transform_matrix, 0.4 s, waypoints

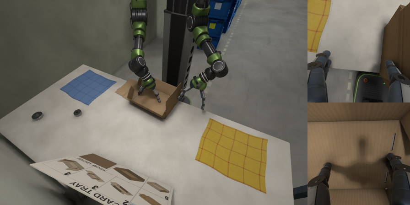R 437 80 16, 1 0 -100, 7 -100 0, 126, tips 0 -75 146, 12 74 147, -12 74 147. L 371 338 60, 50 0 -86, 11 -99 7, 126, tips 0 74 146, 12 -74 147, -12 -74 147. Base. Camera 947 469 693, -54 -37 -76, -55 83 -2
right matrix: 0.997 0.074 0.014 0.437 0.074 -0.997 -0.002 0.080 0.014 0.003 -1.000 0.016; gripper: 0.126; thumb: 0.000 -0.075 0.146; index: 0.012 0.074 0.147; middle: -0.012 0.074 0.147
left matrix: 0.856 0.112 0.504 0.371 0.131 -0.991 -0.002 0.338 0.500 0.068 -0.863 0.060; gripper: 0.126; thumb: 0.000 0.074 0.146; index: 0.012 -0.074 0.147; middle: -0.012 -0.074 0.147
base: 0.000 0.000 0.000

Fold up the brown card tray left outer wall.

right matrix: 0.995 0.095 -0.001 0.433 0.095 -0.995 -0.003 0.077 -0.001 0.003 -1.000 0.008; gripper: 0.117; thumb: 0.000 -0.070 0.147; index: 0.012 0.073 0.147; middle: -0.012 0.066 0.149
left matrix: 0.928 0.074 0.365 0.396 0.105 -0.992 -0.066 0.323 0.357 0.099 -0.929 0.060; thumb: 0.000 0.079 0.144; middle: -0.012 -0.073 0.147
